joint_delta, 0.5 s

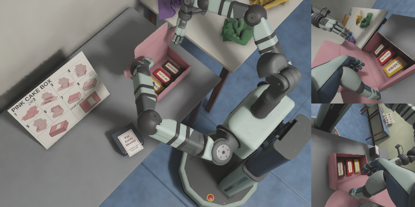R joints 126 16 30 65 5 -71 -123, 580 -126 235, 24 1 -97, -53 84 -12, 57, tips 13 5 105, 18 74 106, 3 75 105, -10 76 102. L joints 121 31 54 88 31 -28 -99, 571 106 196, 17 8 -98, -22 97 4, 73, tips 12 8 104, 18 -79 105, 3 -78 105, -10 -79 102. Torso joints 697. Base. Camera 42 614 1585, 25 -28 -93, -71 -70 2

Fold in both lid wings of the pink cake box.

R498488495484498490497501t500499500i500501500m500500500r500500500 L532365351270420109160486t500489501i500505500m500503500r500504500 B500500500
